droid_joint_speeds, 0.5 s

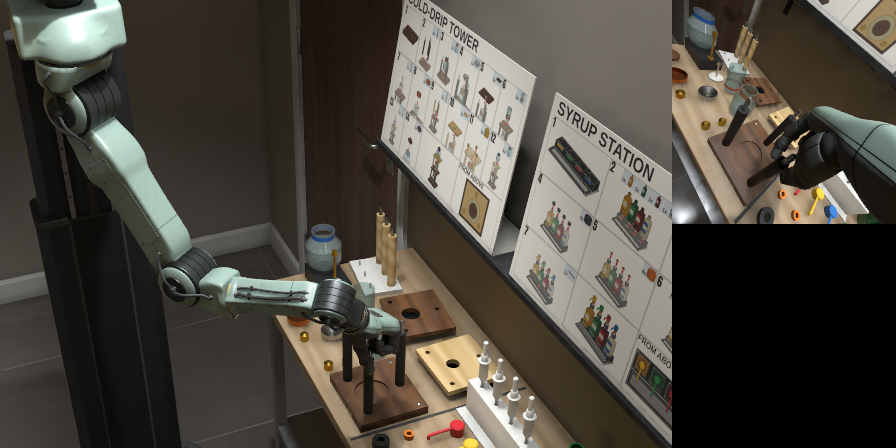R joints -41 26 80 35 -93 -68, 428 462 168, 0 0 -100, -42 91 0, 0, tips 5 43 149, 35 66 149, 8 54 84, -14 51 75. Torso joints 757. Base. Camera 1899 -165 1520, -79 30 -54, 36 93 -1

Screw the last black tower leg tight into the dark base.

[0.00, 0.00, 0.00, 0.00, 0.00, 0.00, 1.00, 0.021, 0.006, -0.004, -0.010, -0.009, -0.006, 0.000, 0.000, 0.000, 0.000, 0.000, 0.000, 0.000, 0.000, 0.000, 0.000]
